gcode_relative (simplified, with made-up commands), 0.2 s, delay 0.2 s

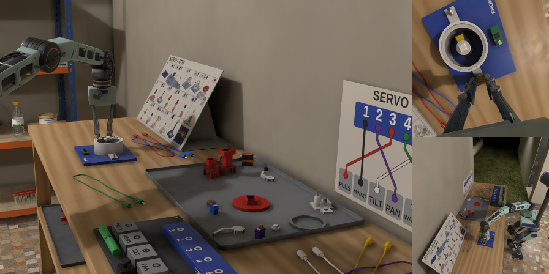R 517 487 48, -1 -1 -100, -99 17 1, 25. Base. Camera 95 -1374 540, 40 88 -25, 91 -40 1

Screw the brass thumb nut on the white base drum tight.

G91 G1 X0.5 Y0.1 Z-0.2 A0.0 B-0.3 C-24.1 S21.2
